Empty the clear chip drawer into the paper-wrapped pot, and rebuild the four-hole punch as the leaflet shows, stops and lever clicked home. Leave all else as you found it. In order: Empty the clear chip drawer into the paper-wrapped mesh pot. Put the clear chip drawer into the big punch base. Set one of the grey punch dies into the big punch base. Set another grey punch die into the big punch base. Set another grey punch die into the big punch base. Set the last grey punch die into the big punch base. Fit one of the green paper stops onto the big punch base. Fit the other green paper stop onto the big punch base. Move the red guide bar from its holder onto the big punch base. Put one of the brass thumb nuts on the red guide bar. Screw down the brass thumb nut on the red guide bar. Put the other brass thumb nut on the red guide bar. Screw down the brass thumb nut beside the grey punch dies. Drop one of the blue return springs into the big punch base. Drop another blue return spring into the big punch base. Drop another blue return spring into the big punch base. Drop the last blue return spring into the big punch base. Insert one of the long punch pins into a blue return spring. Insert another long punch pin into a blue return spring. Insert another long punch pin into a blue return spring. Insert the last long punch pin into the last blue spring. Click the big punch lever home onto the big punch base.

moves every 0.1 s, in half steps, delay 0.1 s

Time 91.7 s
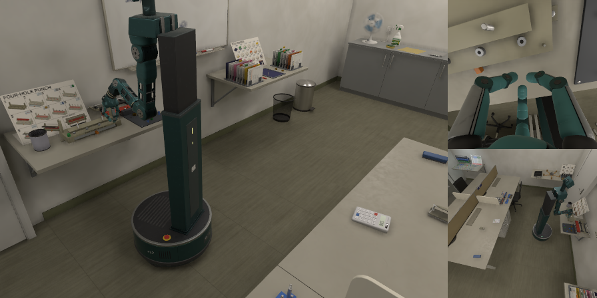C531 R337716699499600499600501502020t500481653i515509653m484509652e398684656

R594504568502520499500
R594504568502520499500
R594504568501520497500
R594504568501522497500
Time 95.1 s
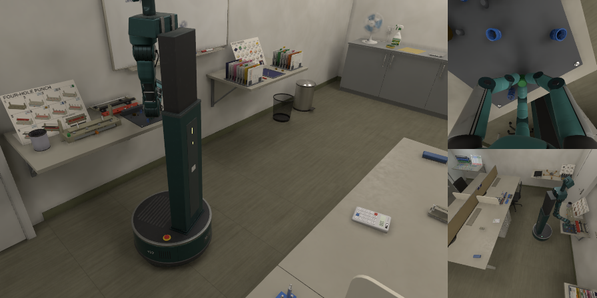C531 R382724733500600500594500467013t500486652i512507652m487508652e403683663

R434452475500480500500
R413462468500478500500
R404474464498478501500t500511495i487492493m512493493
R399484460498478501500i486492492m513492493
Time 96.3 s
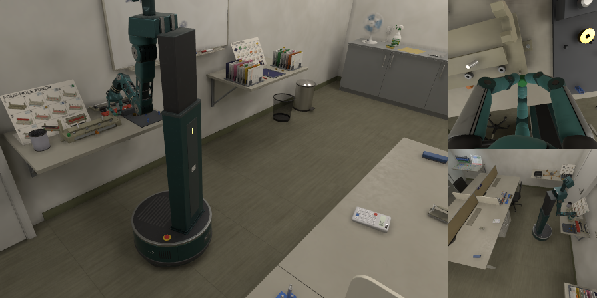C531 R332716714500600500600500509012t500486652i512507652m487508652e389681667

R497510499
hold
hold
hold
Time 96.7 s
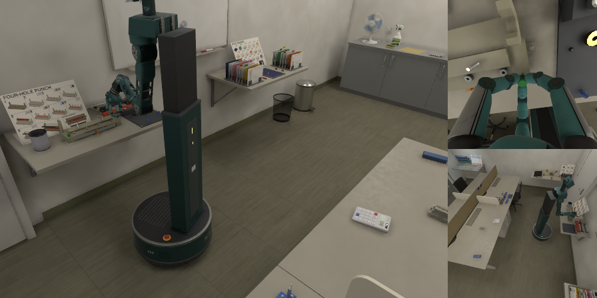C531 R332717714499600500600501509012t500486652i512507652m487508652e389681667

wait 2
R500502500
R500506500
R500510500
R501510502
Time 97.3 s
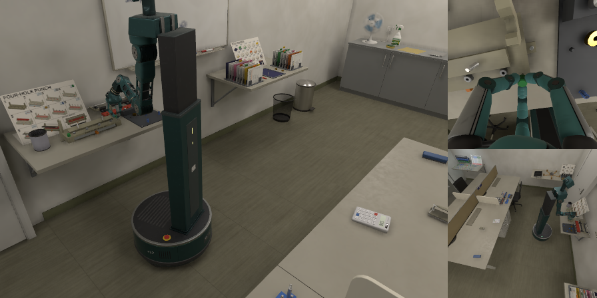C531 R332719714500600500600500509012t500486652i512507652m487508652e390681667

R501510502
R500510500
R500510500
R500510500
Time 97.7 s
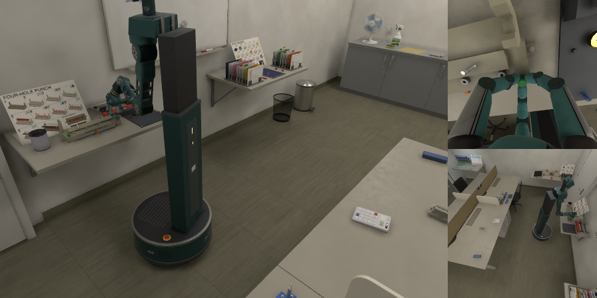C531 R332720714500600500600500509012t500486652i512507652m487508652e390681667

R500510500
R500510500
R500510500
R500512500
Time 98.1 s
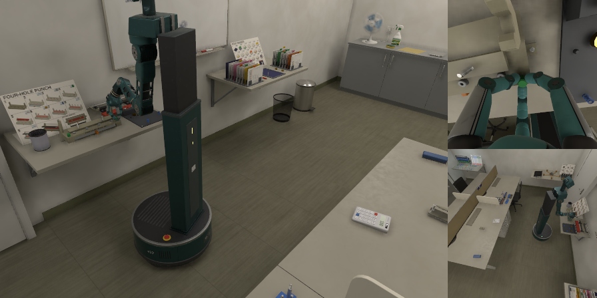C531 R332722714499600500600501509012t500486652i512507652m487507651e390681666

R500512500
R498500501
hold
hold
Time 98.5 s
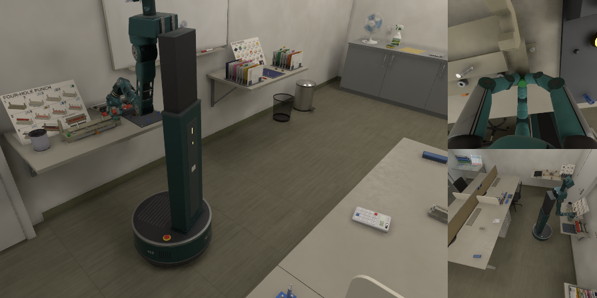C531 R332722714500600500600500509012t500486652i512507652m487508652e390681666

R500500500
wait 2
Rt500509495i489493494m511493494
Rt500503499i497498499m503498499
Rt500499500i501500500m499500500
Rt500499500i501501500m499501500
R500502500t500498500i501501500m499501500
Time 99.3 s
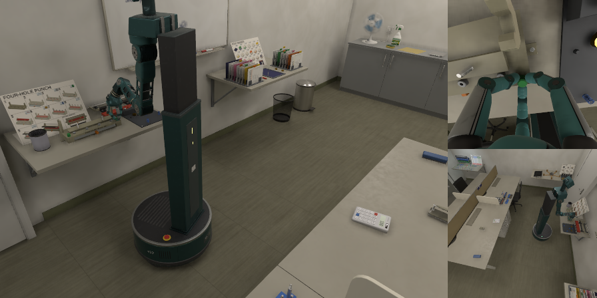C531 R332722714499600500600501509016t500484653i514508652m485509652e390681666

Rt500498500i502501500m498501500
Rt500497500i503501500m497501500
hold
Rt500498500m499501500
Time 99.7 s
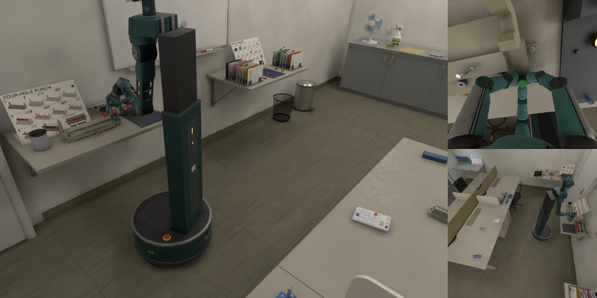C531 R332722714499600500600501509022t500481653i516509652m483510652e390681666

Ri501501500
R500494500t500499500
R500468500
R498442504
R494428516
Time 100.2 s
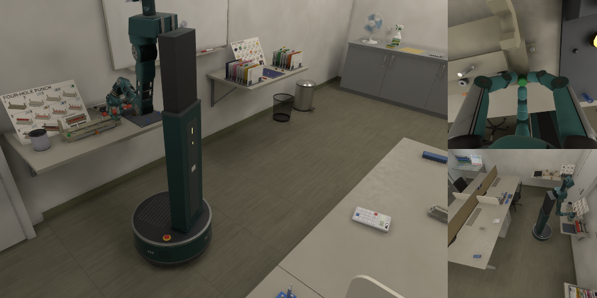C531 R332718714499600500600501509023t500480653i517510652m483510652e389681667

R489428528500498500500t500497500i503502500m497502500
R482434550504494502500t500491500i508505500m492504500
R474444571509490506500t500486500i512507500m488507500
R465460591510486508500t500483500i515509500m485509500
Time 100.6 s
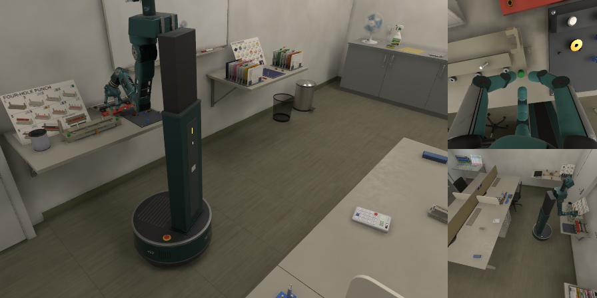C531 R329704721498600502599502512033t500475653i521512652m479512652e382677678

R462478600510484508500t500482500i516509500m484509500
R460494609511486510500t500482500i517510500m483510500
R462510605512486511500
R466528588511486510500
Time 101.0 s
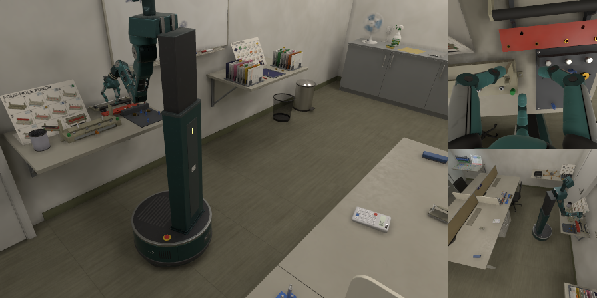C531 R320701745490599509597507524080t500451653i541524653m458524652e376668692

R474544571510490508500
R481554548508494505500
R489558531
R495558515
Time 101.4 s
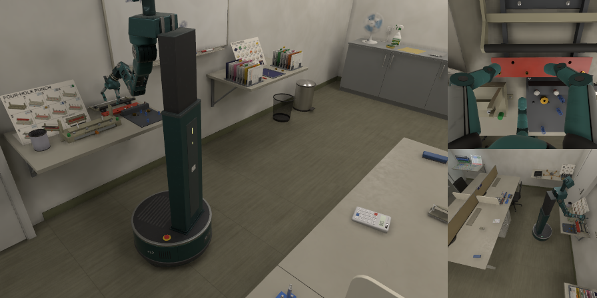C531 R315711756487598513595509529086t500449653i544526652m456526652e374663698

R497550507
R498530501
hold
R500502500
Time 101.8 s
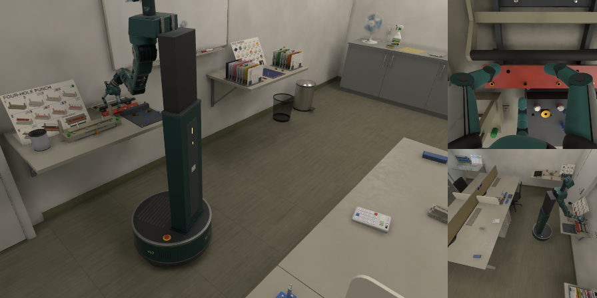C531 R315718757486598513595509529086t500449653i544526652m455526652e374663698

hold
R500500500
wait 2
R502518499
R502532499
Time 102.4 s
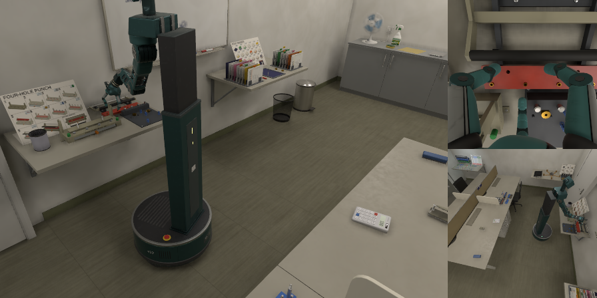C531 R315719757486598514595509529086t500449653i544526652m455526652e374663698

R502538499
R500530500
R500526500
R500520500
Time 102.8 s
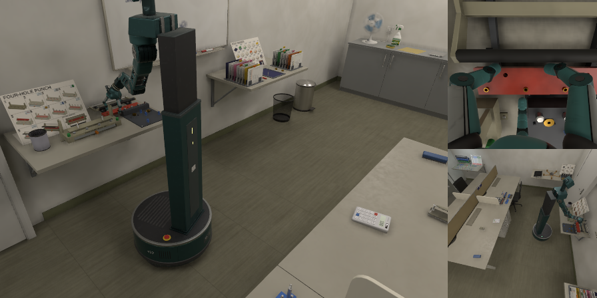C531 R315726757486598513595509529086t500449653i544526652m455526652e374663698

R504514495
R507508493497500499500
R511506488495500496500
R513506487494500494500
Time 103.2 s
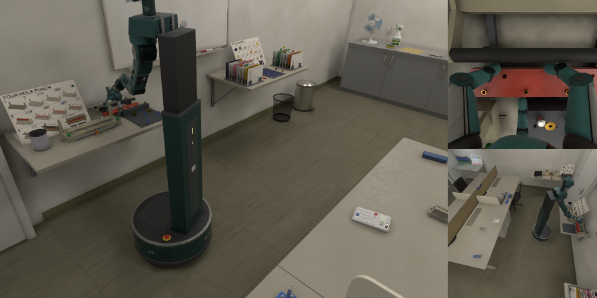C531 R316727756486598513595509529086t500449653i545526652m455526652e375663698

R510510489494500494500
R507512493494500494500
R504514495i499499500
Rt500505500i495497500m504497500
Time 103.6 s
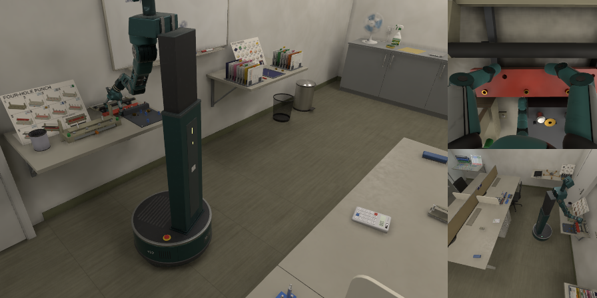C531 R317727755488599511595508529086t500449653i545526652m455526652e374663698

hold
hold
Rt500505500m504498500
Rt500505500i495497500m504498500
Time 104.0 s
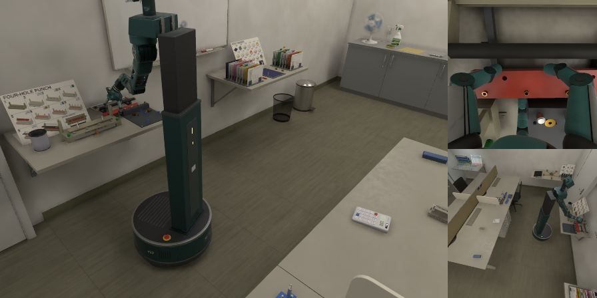C531 R317727756489599511595508529080t500452653i543525652m460523652e374663699

Rt500505500m500500501
Rt500505500
Rt500505500
Rt500499500
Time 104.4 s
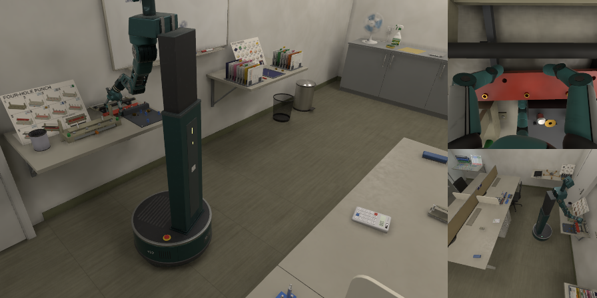C531 R317728755489599510595507529078t500455653i542524652m457525653e374663699

Rt500498500i496498501m500500499
Ri496498500
hold
Ri496497500
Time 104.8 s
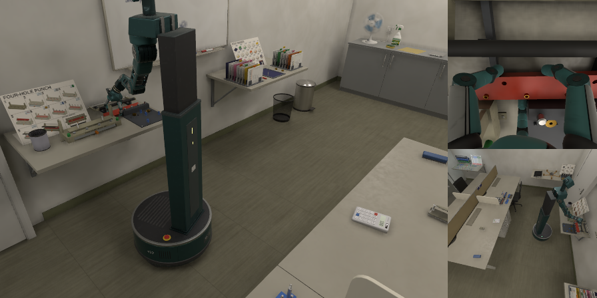C531 R317729755490599510595507529078t500454653i539523652m456525652e374663699

Rm501500500
Ri496498500
Ri496497500m501500500
Ri495497500
Rm501500500
Ri495497500m501500500
Ri495497500m501500500
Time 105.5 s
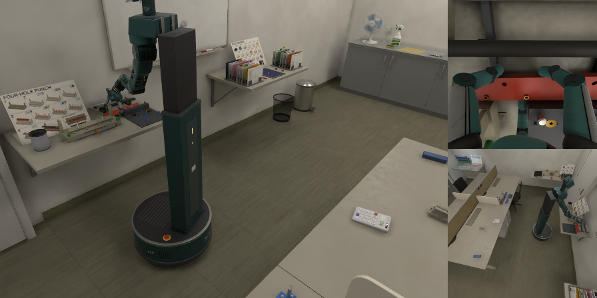C531 R317728755490599510595507529076t500454653i533519653m454527652e374662699

Ri495497500m501500500
Ri495497500m501500500
Ri494497499m501500500
Ri494497499m501500500
Ri494497499
Ri494497499m501500500
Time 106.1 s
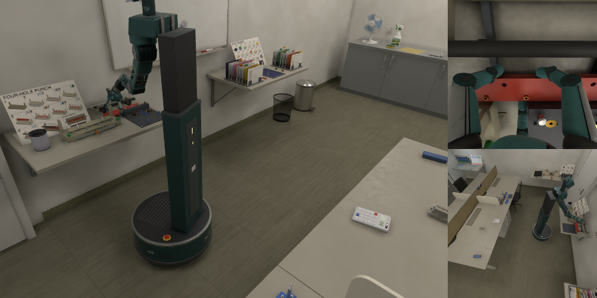C531 R317728755490599510595507529074t500454653i531518653m453527652e374662699

Ri494497499
Ri494497499
Rt500502500i497498499m502499500
Rt500507499i491495497m508495500
Rt500511498i486492495m514492499
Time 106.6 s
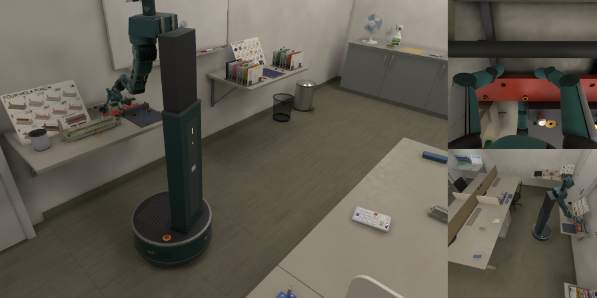C531 R317728755490599510595507529070t500458652i529517653m454527653e374662699

Rt500511498i484491494m516491498
hold
hold
R492498488
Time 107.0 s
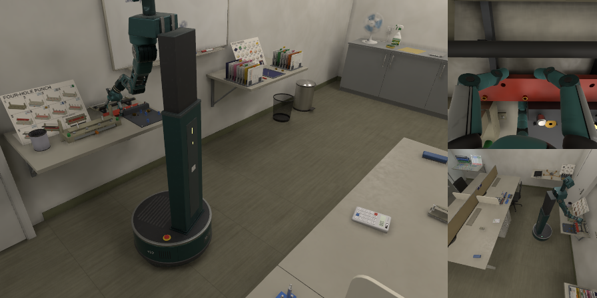C531 R317729755490599510595507529064t500464651i528516653m454526653e374662699

R478498473
R468500461
R465500456
R472500463t500500499i488493495m514492498
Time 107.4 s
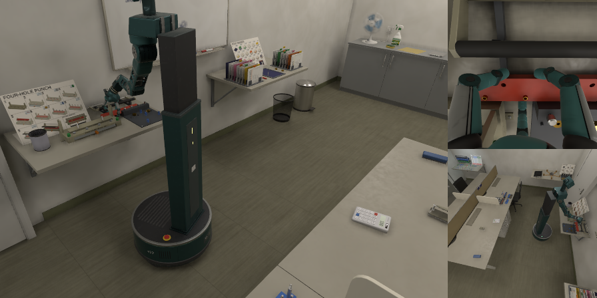C531 R312729749490599510595507530064t500465651i528516653m454526653e372664695

Rt500493501i500500499m508495499
R496498490t500485501i514508500m502499500
Rt500483502i518510500m499500500
Ri518510500
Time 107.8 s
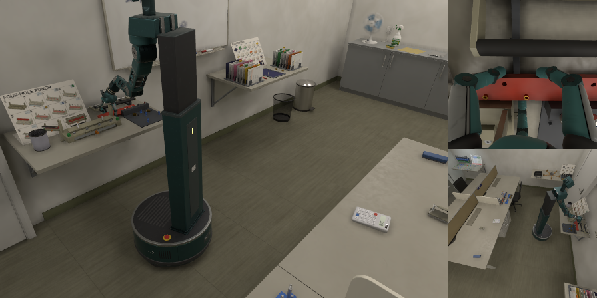C531 R310729747490599510595507530079t500452652i538522653m455526652e372665693

hold
R498500501500502500500t500498500i504502500
hold
R508500509i498499500
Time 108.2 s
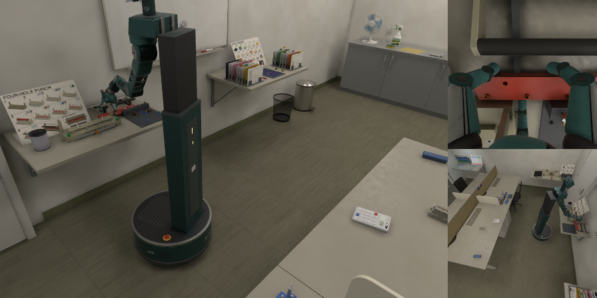C531 R310728747490599510596507528092t500446653i548528653m454527652e372665693

R522500524
R533500533
R535498537
R527500528
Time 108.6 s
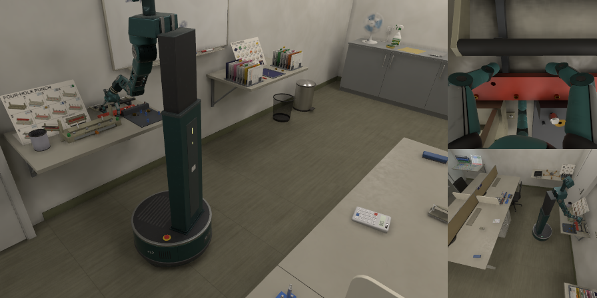C531 R317728753490599510596507528091t500446653i547527653m454527652e374664697

R514500515
hold
hold
hold
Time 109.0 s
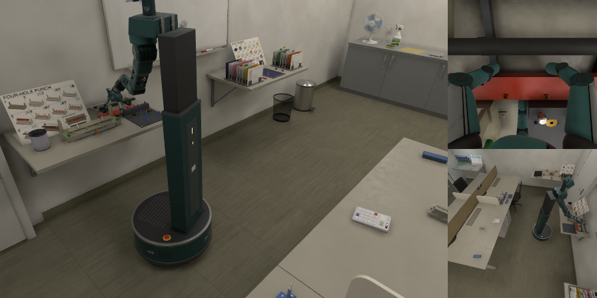C531 R318728754490599510596507528091t500446653i547527653m454527652e374663698

hold
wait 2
Rt500505500i496498500m504498500
hold
Rt500505500i496498500m504498500
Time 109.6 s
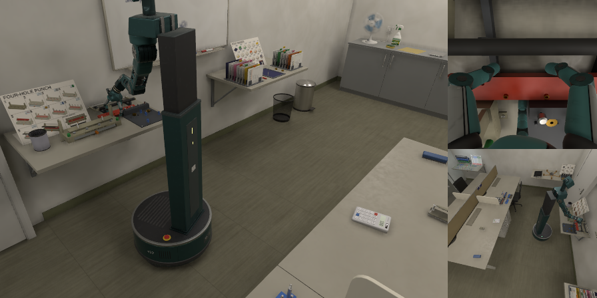C531 R318728754490599510596507528086t500450653i544526653m455526653e374663698

Rt500505500i496498500m499500500
Rt500505500i496497500
Rt500505500i496497500
Rt500505500i496497500
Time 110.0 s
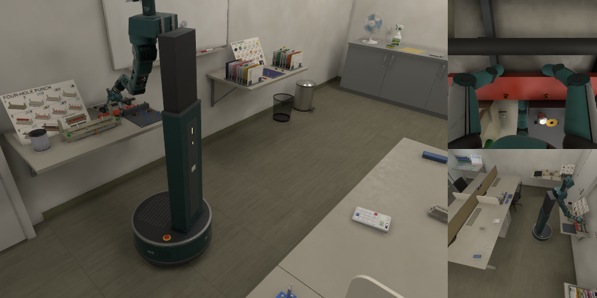C531 R318728754490599510596507528078t500456653i540523653m455526653e374663698

Rt500505500i495497500
Rt500505500
Rt500501500i495497500
Ri495497500
hold
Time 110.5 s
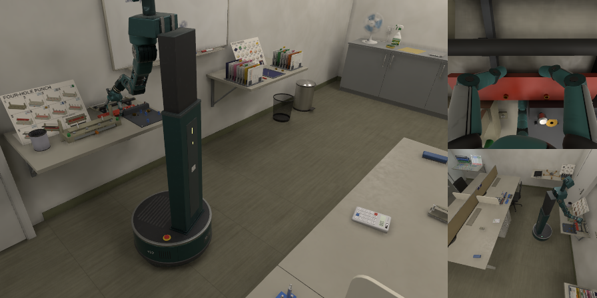C531 R317728755490599510596507528073t500459653i534520653m454526653e374663698

Ri495497500
R500500500
Ri494497499
Ri494497499
Ri494497499
hold
Ri494497499
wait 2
Ri494497499
hold
Rt500506499i492496498m506496500
Rt500517496i479488492m521488497
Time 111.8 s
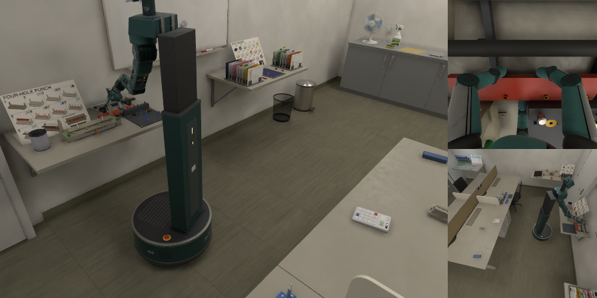C531 R317728755490599510596507529070t500460653i532518653m454527653e374663698

Rt500526491i468481483m533481490
Rt500525490i465480481m537479488
Rt500524490i466480480m539477486
R502494496t500518493i468482482
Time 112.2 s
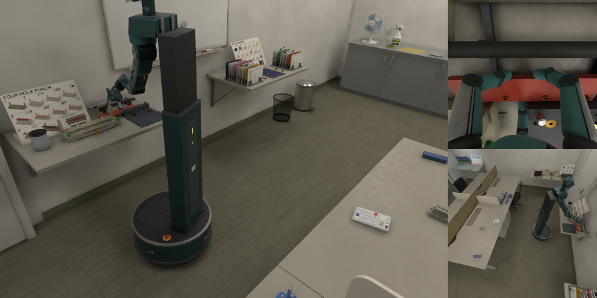C531 R317728755490599510596507529056t500474649i525514651m453527652e374663698

R502482499t500515494i469483482
R498472501i470484482
R496464505i470484482
R493452504i472486484
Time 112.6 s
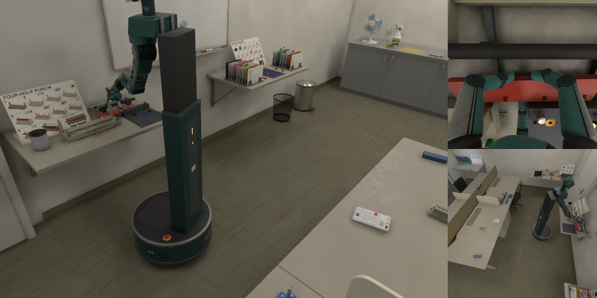C531 R316726755490599509596507529053t500476649i522513651m452528653e374662699

R495436503t500511495i472487484m543476486
R496422498i472488484m543476486
R497416492i472489484m543476486
R496416486i472489484m543476486
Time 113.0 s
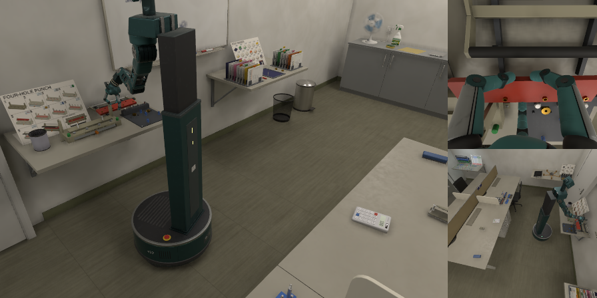C531 R316713756489599510596507528053t500477648i521512651m451528652e373662699

R495418477i472490484m543476486
R491422468t499510496i471491484m543477486
R486428459499500498500t499510496i471491484m543477486
R481434444496500498500t499510496i471492484m543477486
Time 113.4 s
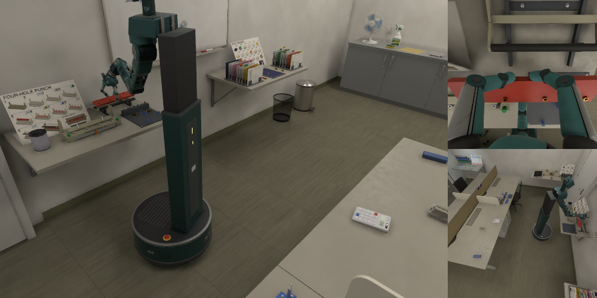C531 R314696750490599510596507528053t500477649i521512651m451528652e371662697

R473438425494500494500t499510496i471492484m543477486
R468448409492500491500t499510496i471492484m543477486
R464460399492500491500t499509496i471493484m543477486
R463476393493498493500t499509496i471493484m543477486
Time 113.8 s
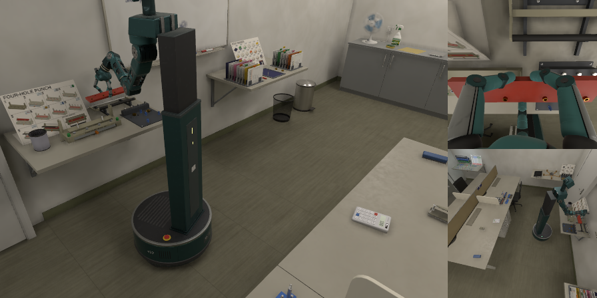C531 R309686735494600506596504528053t500477649i521512651m451528652e366663692

R463490391493498493500t499509496i471494484m543477485
R463502391493500493500t499509497i471494485m543477486
R463514393493500493500t499508497i471495485m543477486
R465526401493500493500t499508497i471495485m543477486
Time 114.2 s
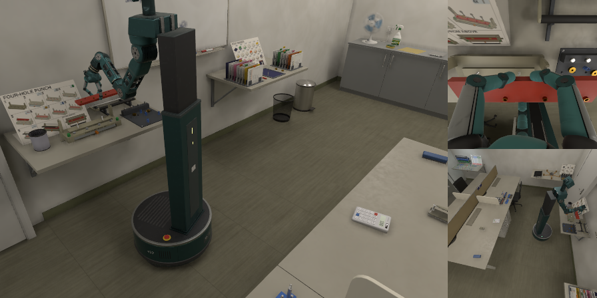C531 R300686710499600501596500528053t500477649i521512650m451528652e361666682

R471538417491500494500t499508496i471495485m543477486
R478546436494500494500t499508496i471496485m543477485
R485552455t499508497i471496486m543477486
R490554469t499507497i471497486m543477486
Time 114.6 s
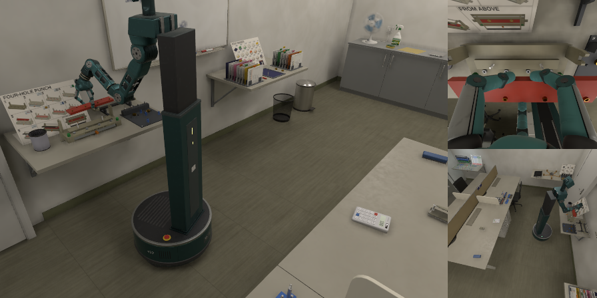C531 R295696696503600498596498528053t500477649i521512650m451528652e361669674

R494558480t499507497i471497485m543477485
R496556486498500501500t499507497i471498486m543477486
R500552493t499507497i471498486m543477486
R501538497t499507497i471498486m543477485
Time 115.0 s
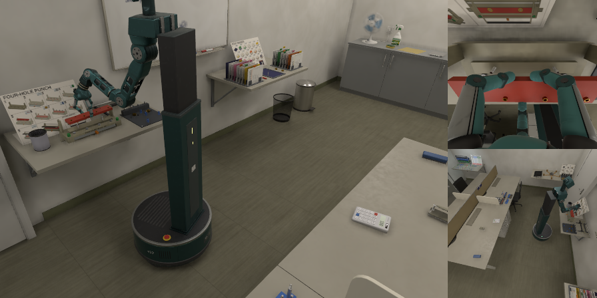C531 R294707693503600498596498528053t500476649i521512650m451528652e365672670

R502518499t499506497i471498486m543478485
Rt498506497i471498486m543478485
R501496502t498506497i471498486m543478485
Rt498506498i471498487m543478486
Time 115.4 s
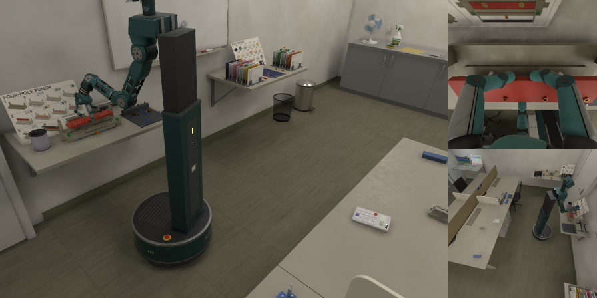C531 R294711693502600497596498528053t500476649i521512650m451528652e366673670

Rt499506498i471498487m543478486
Rt498506498i471498487m543478486
Rt498507497i471498486m543478485
Rt498507497i471498486m543478485
R500494500499500498500t498506497i471498486m543478485
Rt498506498i471498487m543478486
Rt498506498i471498487m543478486
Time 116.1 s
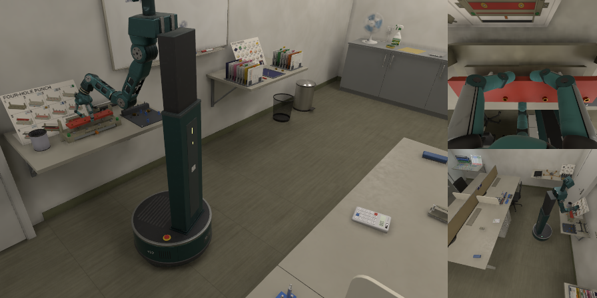C531 R294711693503600497596498528053t500476649i521512650m451528652e365672670

R502500499t498506498i471498487m543478486
R501502502496502500500t498506497i471498486m543478485
R502506503496504500500t498506497i471498486m543478485
R502506506496504500500t498506497i471498486m543478485
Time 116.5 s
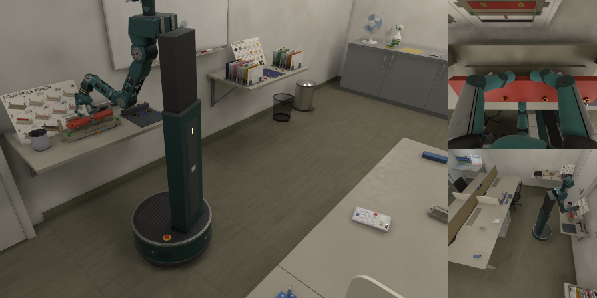C531 R294712693502600495596499527053t500476649i521512650m451528652e366672670

R502510503t498506498i471498487m543478486
R500508500t498506498i471498487m543479486
R502508499t498506498i472498487m544479486
R502508499t498506498i472498487m544479486
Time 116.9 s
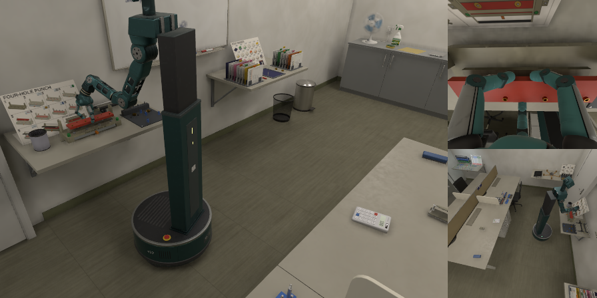C531 R294715693502600494596499526053t500476649i521512650m451528652e366673670

R502508499t498506497i472498486m544479485
R500508500t498506497i472498487m544479485
R500508500t498506497i472498487m544479485
R502508499t498506498i472498487m544479485
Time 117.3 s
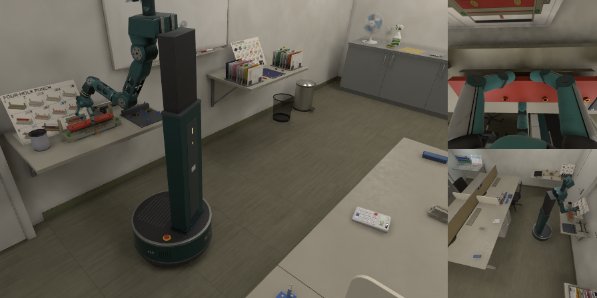C531 R294717693502600494596499526053t500476649i521512650m451528652e367673670

R502508499t498506498i472498487m544479485
R502508499t498506498i472498487m544479485
R500508500t498506498i472498487m544479485
R500508500t498506498i472498487m544479485
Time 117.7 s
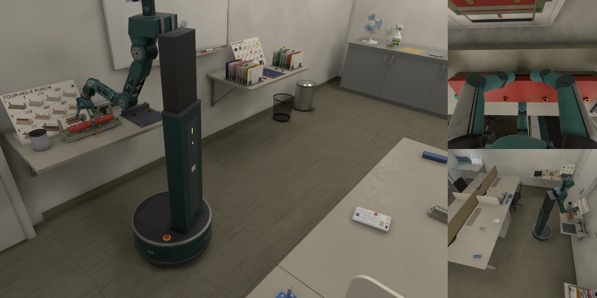C531 R294720693502600494596499526053t500476649i521512650m451528652e367673670

R500506500t498506497i472498487m544479485
R500496500t498506497i472498487m544479485
Rt498506497i472498487m544479485
Rt498506498i472498487m544479485
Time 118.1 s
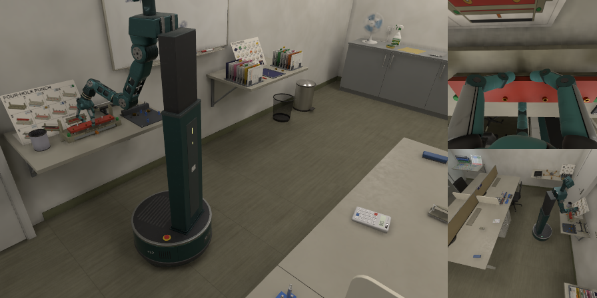C531 R294720693502600495596499526053t500476649i521512650m451528652e367673670

Rt498506498i472498488m544479485
Rt498506498i472498488m544479485
Rt498506498i472498488m544479485
R500500500t499505498i475494489m540481488
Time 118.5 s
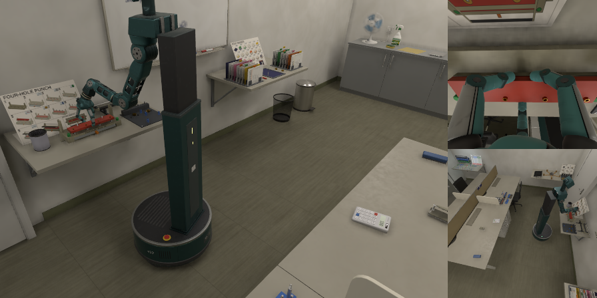C531 R294720693502600494596499526053t500476649i521512650m451528652e367673670

R502500499t499502499i489497496m519491497
R503500498t500499500i500500501m500500501
Ri501501500m499500500
R504500495t500498500i502501500m499500500
Rt500497500i502501500m499500500
